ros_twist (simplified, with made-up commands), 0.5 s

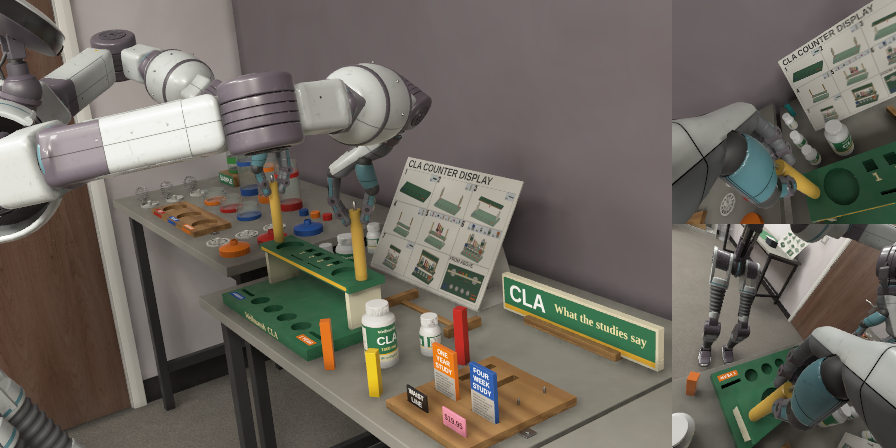R 706 -94 267, 0 -2 -100, -78 63 -1, 14, tips 22 41 153, 34 75 154, 10 75 154. L 606 261 266, -1 1 -100, -90 -44 1, 14, tips 22 -39 153, 34 -72 154, 9 -74 154. Base. Camera 269 -1640 744, 24 93 -29, 96 -28 -10

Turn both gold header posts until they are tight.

right_twist: {linear: {x: -0.002, y: -0.002, z: 0.000}, angular: {x: 0.01, y: 0.01, z: -1.52}}
right_gripper: {position: 0.000}
right_thumb: {thumb_x: 0.000, thumb_y: 0.000, thumb_z: 0.000}
right_index: {index_x: 0.000, index_y: 0.000, index_z: 0.000}
right_middle: {middle_x: 0.000, middle_y: 0.000, middle_z: 0.000}
left_twist: {linear: {x: -0.001, y: -0.001, z: -0.001}, angular: {x: 0.00, y: -0.01, z: -1.51}}
left_gripper: {position: 0.000}
left_thumb: {thumb_x: 0.000, thumb_y: 0.000, thumb_z: 0.000}
left_index: {index_x: 0.000, index_y: 0.000, index_z: 0.000}
left_middle: {middle_x: 0.000, middle_y: 0.000, middle_z: 0.000}
cmd_vel: {linear: {x: 0.000, y: 0.000}, angular: {z: 0.000}}
